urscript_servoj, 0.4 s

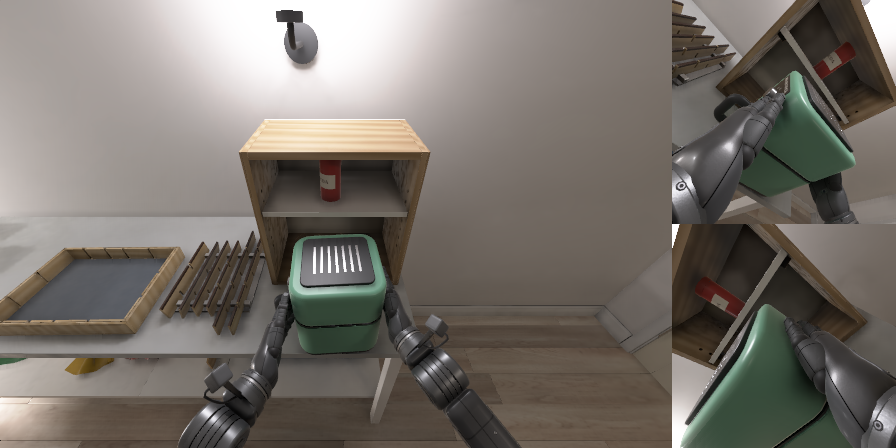R joints -5 24 -27 122 -1 -22 113, 422 -44 170, 41 91 -4, 90 -42 -11, 30, tips 54 104 74, 27 144 97, 5 153 101, -18 145 97, -40 124 83. L joints -22 18 -24 135 -1 -25 101, 341 39 179, 43 -90 -7, -89 -43 13, 30, tips 56 -104 75, 27 -144 97, 4 -154 101, -18 -145 98, -40 -123 85. Torso joints 375. Base. Head 0 38. Camera 78 0 642, 79 0 -62, 0 -100 0
servoj([-0.0860, 0.4110, -0.4727, 2.1309, -0.0113, -0.3912, 1.9669]) # right
rq_move(177) # right
set_thumb([0.054, 0.104, 0.074]) # right
set_index([0.027, 0.144, 0.097]) # right
set_middle([0.005, 0.153, 0.101]) # right
set_ring([-0.018, 0.145, 0.097]) # right
set_little([-0.040, 0.124, 0.083]) # right
servoj([-0.3881, 0.3223, -0.4103, 2.3568, -0.0118, -0.4309, 1.7642]) # left
rq_move(175) # left
set_thumb([0.056, -0.104, 0.075]) # left
set_index([0.027, -0.144, 0.097]) # left
set_middle([0.004, -0.154, 0.101]) # left
set_ring([-0.018, -0.145, 0.098]) # left
set_little([-0.040, -0.123, 0.085]) # left
set_torso([0.375])
set_base([0.000, 0.000, 0.0000])
set_head([0.0002, 0.6639])

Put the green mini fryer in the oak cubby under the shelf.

servoj([0.0138, 0.3228, -0.4935, 2.0242, -0.0282, -0.3761, 1.9343]) # right
rq_move(216) # right
set_thumb([0.060, 0.101, 0.076]) # right
set_index([0.028, 0.138, 0.103]) # right
set_middle([0.006, 0.146, 0.109]) # right
set_ring([-0.016, 0.138, 0.105]) # right
set_little([-0.041, 0.126, 0.082]) # right
servoj([-0.1035, 0.5118, -0.5060, 2.2167, 0.2184, -0.3397, 1.7883]) # left
rq_move(216) # left
set_index([0.031, -0.126, 0.112]) # left
set_middle([0.009, -0.136, 0.117]) # left
set_ring([-0.012, -0.133, 0.110]) # left
set_little([-0.041, -0.123, 0.084]) # left
set_base([0.000, 0.000, 0.0001])
